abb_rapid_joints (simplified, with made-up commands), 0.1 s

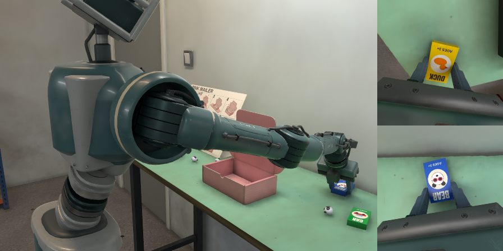R joints 71 15 -74 32 68 -50 5, 730 -215 19, 49 10 -87, 20 -98 1, 47. L joints 76 71 -98 54 99 -70 -53, 430 623 16, 0 0 -100, -58 -82 0, 47. Torso joints 377. Base. Camera -277 -779 504, 56 79 -25, 82 -58 -1
T_ROB_R: MoveAbsJ [70.8,15.4,-73.7,31.5,68.4,-50.0,4.5], v10, fine, tool0;
T_ROB_R: g_MoveTo 47.1;
T_ROB_L: MoveAbsJ [76.2,70.8,-97.7,53.8,98.6,-70.5,-53.2], v10, fine, tool0;
T_ROB_L: g_MoveTo 47.4;
Set_torso [377.0];
Set_base [0.0,0.0,0.0];

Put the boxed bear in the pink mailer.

T_ROB_R: MoveAbsJ [70.9,17.4,-74.2,35.4,67.4,-51.0,7.1], v200, fine, tool0;
T_ROB_R: g_MoveTo 45.1;
T_ROB_L: MoveAbsJ [77.2,71.5,-97.4,54.8,97.9,-71.6,-52.7], v40, fine, tool0;
T_ROB_L: g_MoveTo 46.1;
Set_base [0.1,0.0,0.0];
